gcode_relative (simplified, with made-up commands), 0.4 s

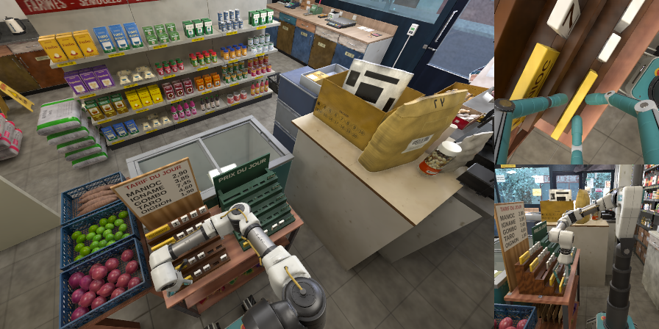R 384 133 57, 12 0 -99, -99 0 -12, 28, tips 0 -21 200, 17 10 199, -17 11 200. Base. Camera 46 -42 1184, 56 -33 -76, -51 -86 0

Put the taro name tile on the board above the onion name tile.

G91 G1 X-0.4 Y-0.3 Z-1.5 A0.0 B0.0 C0.0 S28.6
